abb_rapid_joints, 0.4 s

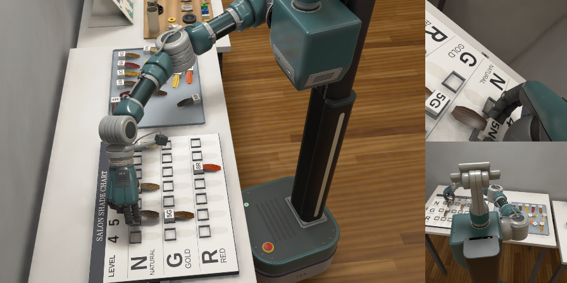R joints 79 -8 -83 43 94 -55 -31, 620 244 58, 0 0 -100, 25 97 0, 23, tips 15 28 124, 23 66 125, 6 66 125, -10 43 56, -22 42 51. Torso joints 678. Base. Camera 669 978 1070, -23 -65 -73, -94 34 0
MoveAbsJ [79.4,-8.3,-82.6,43.1,94.0,-55.4,-30.7], vmax, fine, tool0;
g_MoveTo 23.4;
Set_thumb [14.8,27.6,123.9];
Set_index [23.2,66.1,125.4];
Set_middle [6.2,65.9,125.0];
Set_ring [-9.8,42.5,55.9];
Set_little [-22.0,42.0,50.8];
Set_torso [677.9];
Set_base [0.0,0.0,0.0];

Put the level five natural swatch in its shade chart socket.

MoveAbsJ [78.7,-8.2,-82.1,42.7,94.5,-55.3,-32.0], vmax, fine, tool0;
g_MoveTo 8.5;
Set_thumb [15.8,40.7,120.4];
Set_index [22.7,60.1,123.6];
Set_middle [5.9,60.0,122.6];
Set_ring [-10.0,42.0,56.5];
Set_little [-21.5,41.6,51.6];
Set_base [-0.1,-0.1,0.0];
